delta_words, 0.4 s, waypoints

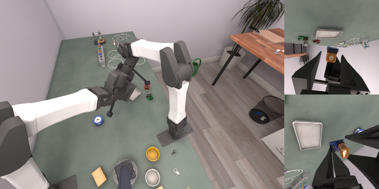R -93 532 481, -47 87 -15, -28 -31 -91, 4. L -108 520 435, 18 57 80, -84 -34 42, 60. Camera 640, 0 78 63, 100 0 0

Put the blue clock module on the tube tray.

R right 7 down 14 away 27 tipaway 1 ccw 1 tipright 9 close 4 L left 14 up 23 near 43 tipaway 1 cw 1 tipright 1 open 15
